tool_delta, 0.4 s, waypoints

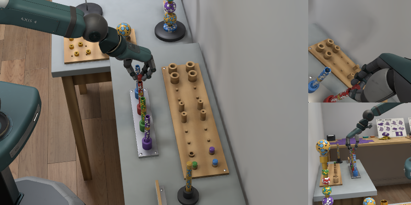R -70 1049 1095, 0 100 0, 99 0 16, 7, tips 15 36 124, 24 57 125, 7 59 125. Base. Camera 1210, -2 73 68, 100 2 0

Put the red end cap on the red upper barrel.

R501500504500500500493t501511496i499495498m500494498 B500500500
